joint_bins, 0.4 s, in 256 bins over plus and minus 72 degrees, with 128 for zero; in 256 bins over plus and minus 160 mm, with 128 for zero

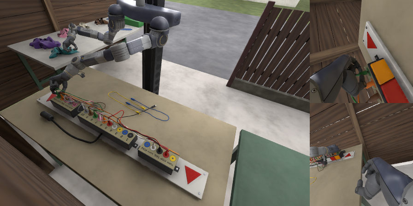R joints 98 50 -58 78 104 -89 -5, 398 -431 921, 8 82 -57, 100 -9 0, 11, tips 18 28 106, 18 65 108, 7 43 75, -10 41 66, -22 39 59. L joints -10 85 -113 46 33 -48 18, 719 -51 874, 66 54 -52, -59 81 9, 1, tips 18 -35 106, 19 -57 108, 6 -45 63, -10 -43 56, -22 -42 51. Torso joints 514. Base. Camera 866 806 1482, -58 -43 -70, -64 77 6

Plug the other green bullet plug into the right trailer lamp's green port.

128 128 128 128 128 128 128 30 128 128 128 128 128 128 128 128 128 128 128 128 128 128 128 130 128 128 131 124 129 134 0 129 121 123 130 133 123 128 128 128 128 128 129 128 128 128 128 128 128 128
